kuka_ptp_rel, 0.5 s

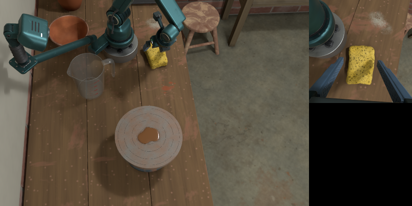R joints -9 17 120 21 66 30, 138 60 76, -40 26 -88, 55 84 0, 80. Camera 614 -647 1141, -26 41 -87, 78 63 6

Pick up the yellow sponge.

PTP_REL {A1 -1.00, A2 8.92, A3 1.61, A4 2.33, A5 -9.79, A6 -4.55}
